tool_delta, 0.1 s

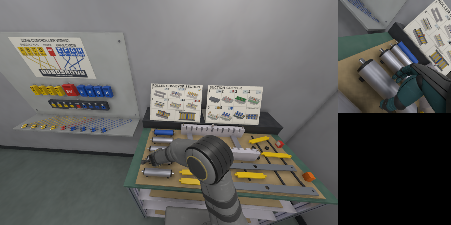R -60 670 399, 1 100 0, 7 0 100, 53, tips 13 7 105, 18 72 106, 4 72 105. Base. Camera 715, 0 60 80, 100 0 0

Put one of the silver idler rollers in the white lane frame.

R500500506500500500496t500505500i500498500m500497499
